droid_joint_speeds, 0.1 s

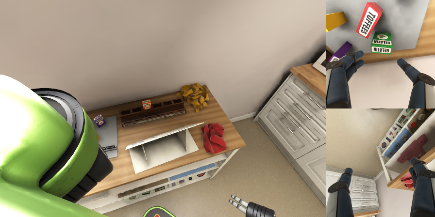R joints -3 -25 118 -32 -80 -77, 369 -239 123, 32 17 -93, -1 98 17, 126, tips 0 -75 146, 12 74 147, -12 74 147. L joints 77 26 63 -16 -49 -126, 235 843 141, 31 13 -94, -47 88 -3, 76, tips 0 47 145, 12 -46 147, -12 -45 147. Torso joints 837. Base. Head 32 52. Camera 95 43 975, 52 33 -79, 53 -85 0

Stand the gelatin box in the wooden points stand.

[0.00, 0.00, 0.00, 0.00, 0.00, 0.00, 0.00, 0.000, 0.000, 0.000, 0.000, 0.000, 0.000, 0.000, 0.000, 0.000, 0.00, 0.03, -0.24, -0.05, 0.20, 0.08, 0.40, 0.000, 0.000, 0.000, 0.000, 0.000, 0.000, 0.000, 0.000, 0.000, 0.000, 0.000, 0.000, 0.00, 0.00, 0.00]
